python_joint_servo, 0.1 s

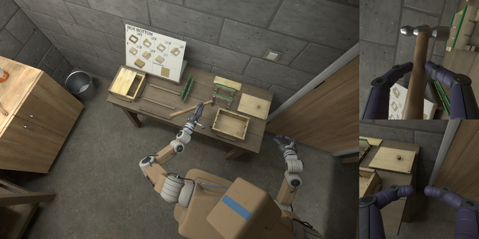R joints 13 1 -4 119 -18 -75 107, 520 -215 207, 81 11 -58, 14 -99 1, 15, tips 0 -16 130, 0 16 130. L joints 10 40 -40 98 27 -9 52, 549 298 189, 99 -17 -1, -5 -25 -97, 15, tips 0 16 145, 0 -16 146. Torso joints 576. Base. Camera 47 253 1385, 29 12 -95, 34 -94 -1
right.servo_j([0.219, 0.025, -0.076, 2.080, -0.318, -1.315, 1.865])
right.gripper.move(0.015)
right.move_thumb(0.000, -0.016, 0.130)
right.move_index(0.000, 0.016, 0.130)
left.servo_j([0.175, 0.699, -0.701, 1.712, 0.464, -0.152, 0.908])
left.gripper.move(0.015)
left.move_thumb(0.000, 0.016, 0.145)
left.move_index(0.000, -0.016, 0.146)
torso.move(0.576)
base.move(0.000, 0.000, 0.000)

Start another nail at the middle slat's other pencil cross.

right.servo_j([0.218, 0.025, -0.074, 2.080, -0.319, -1.314, 1.865])
right.move_thumb(0.000, -0.015, 0.130)
left.servo_j([0.172, 0.632, -0.663, 1.591, 0.496, -0.134, 0.966])
left.gripper.move(0.001)
left.move_thumb(0.000, -0.009, 0.133)
left.move_index(0.000, 0.022, 0.121)
